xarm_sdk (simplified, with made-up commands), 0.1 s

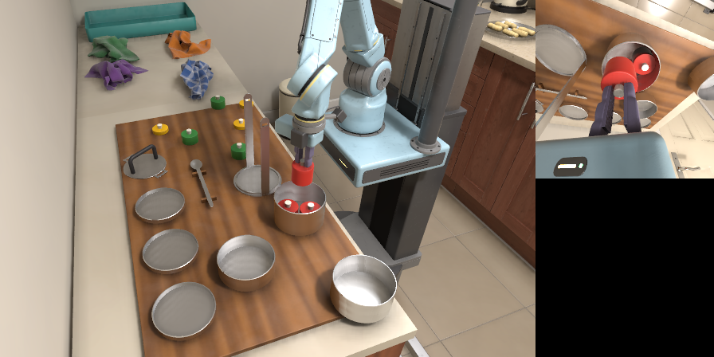R 400 312 1012, 0 0 -100, -50 87 0, 15. Base. Camera 730 971 1544, -27 -74 -62, -94 34 0
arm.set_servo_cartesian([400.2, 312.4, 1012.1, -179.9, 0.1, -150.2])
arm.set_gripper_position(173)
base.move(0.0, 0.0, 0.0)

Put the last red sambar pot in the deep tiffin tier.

arm.set_servo_cartesian([400.2, 312.4, 1003.1, -179.9, 0.1, -149.7])
arm.set_gripper_position(0)
